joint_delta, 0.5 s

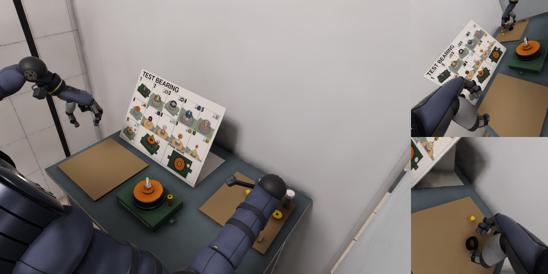R joints 23 32 -1 76 44 -66 -24, 600 -407 874, 0 0 -100, 97 26 0, 41, tips 15 19 124, 24 75 125, 6 75 125, -10 40 66, -22 39 60. L joints 29 48 -27 120 58 -77 5, 484 196 1012, 0 0 -100, -77 63 0, 43, tips 15 -18 124, 24 -76 125, 7 -75 125, -10 -40 66, -21 -39 59. Torso joints 780. Base. Camera 20 -510 1568, 70 37 -62, 51 -86 6

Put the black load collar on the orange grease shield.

R495491497473501528482501t500500500i500500500m500500500r500500499l501500500 L500500500500500500500499t500500500i500501500m500500500r500500499l500500500 B500500500
